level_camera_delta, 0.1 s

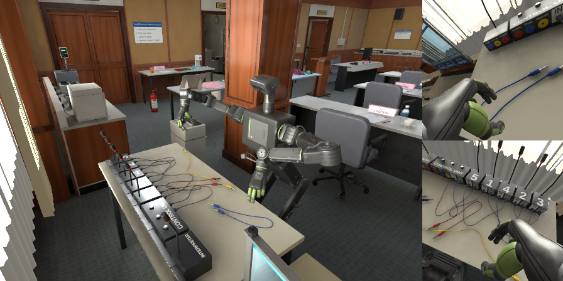R -146 563 1501, 49 87 -10, -77 37 -53, 44, tips 15 17 124, 24 76 125, 7 77 125, -10 41 66, -21 39 60. L 207 748 998, -2 100 1, 40 0 92, 44, tips 15 -17 125, 24 -77 125, 6 -76 125, -10 -40 66, -22 -39 60. Base. Camera 1642, 0 40 91, 100 0 0

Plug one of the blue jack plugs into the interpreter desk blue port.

R500500500500500500501t500499500m500501500r500500500l500500500 L491499515501511501499t500500500i500500500m500500500l500500500 B500500500
